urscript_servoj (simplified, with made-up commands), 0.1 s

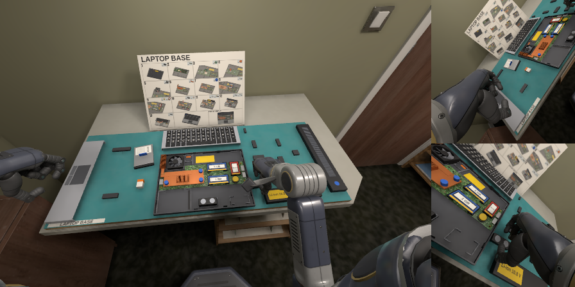R joints 62 -1 -64 129 2 -91 -3, 395 -175 887, 0 0 -100, 100 9 0, 16, tips 17 25 107, 17 69 107, 6 44 75, -10 40 66, -21 39 60. L joints 106 81 -69 118 100 -77 -13, 349 356 1042, 0 0 -100, -91 42 0, 13, tips 17 -27 107, 18 -66 108, 7 -44 74, -10 -40 66, -21 -39 59. Torso joints 571. Base. Camera 109 -6 1429, 65 -6 -76, -9 -100 0
right: servoj([1.0783, -0.0094, -1.1169, 2.2447, 0.0274, -1.5921, -0.0445])
right: rq_move(213)
right: set_thumb([0.017, 0.025, 0.107])
right: set_index([0.017, 0.069, 0.107])
right: set_middle([0.006, 0.044, 0.075])
right: set_ring([-0.010, 0.040, 0.066])
right: set_little([-0.021, 0.039, 0.060])
left: servoj([1.8419, 1.4091, -1.2111, 2.0616, 1.7394, -1.3364, -0.2290])
left: rq_move(221)
left: set_thumb([0.017, -0.027, 0.107])
left: set_index([0.018, -0.066, 0.108])
left: set_middle([0.007, -0.044, 0.074])
left: set_ring([-0.010, -0.040, 0.066])
left: set_little([-0.021, -0.039, 0.059])
set_torso([0.571])
set_base([0.000, 0.000, 0.0000])

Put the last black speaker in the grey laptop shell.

right: servoj([1.0869, -0.0809, -1.0908, 2.2227, -0.0014, -1.5390, -0.1119])
right: rq_move(214)
right: set_thumb([0.017, 0.026, 0.106])
right: set_ring([-0.010, 0.041, 0.066])
left: rq_move(220)
left: set_little([-0.021, -0.039, 0.060])
